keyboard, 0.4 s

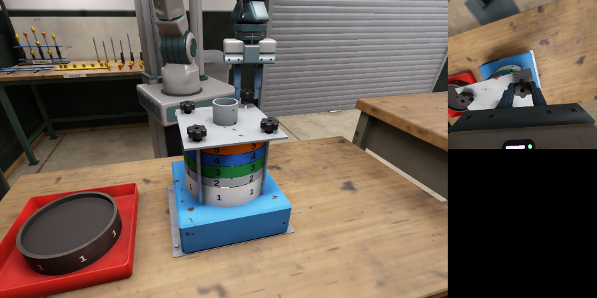R 56 173 574, 0 100 0, 100 0 6, 33. Base. Camera 461, 0 50 87, 100 -1 0

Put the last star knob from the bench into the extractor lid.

> f10 x33
